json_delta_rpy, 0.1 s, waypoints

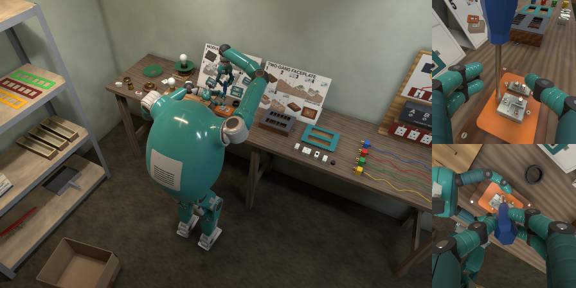R 501 66 1039, 5 1 -100, 66 -75 2, 14, tips 0 -17 145, 12 13 146, -12 16 146. L 491 67 915, 37 -87 -33, -92 -39 -1, 49, tips 0 34 145, 12 -33 146, -12 -32 146. Base. Camera -874 -666 2171, 59 34 -73, 50 -87 0

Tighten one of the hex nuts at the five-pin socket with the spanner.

{"right": {"position": {"x": 0.9, "y": -2.4, "z": -0.3}, "rotation": {"roll": 0.3, "pitch": 0.3, "yaw": -28.3}, "grip": 0.01, "thumb": {"thumb_x": 0.0, "thumb_y": 10.3, "thumb_z": -4.0}, "index": {"index_x": 0.0, "index_y": -5.2, "index_z": -1.8}, "middle": {"middle_x": 0.0, "middle_y": -12.0, "middle_z": -4.5}}, "left": {"position": {"x": -0.4, "y": 0.1, "z": -0.3}, "rotation": {"roll": 0.4, "pitch": 0.3, "yaw": 0.6}, "thumb": {"thumb_x": 0.0, "thumb_y": 0.1, "thumb_z": 0.0}, "index": {"index_x": 0.0, "index_y": 0.4, "index_z": 0.0}, "middle": {"middle_x": 0.0, "middle_y": -0.1, "middle_z": -0.1}}, "base": {"forward": 0.1, "left": 0.2, "turn_left": 0.0}}
